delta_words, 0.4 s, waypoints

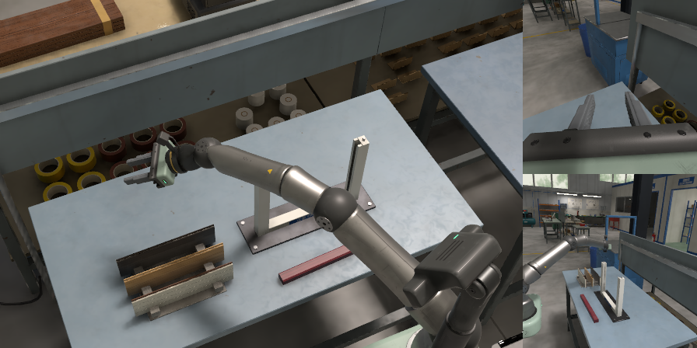R -317 1464 1115, -91 41 5, 2 -7 100, 45. Base. Camera 2505, 1 80 60, 100 -1 0

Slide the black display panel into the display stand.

R left 13 down 120 near 89 ccw 18 tipright 15 B500500500
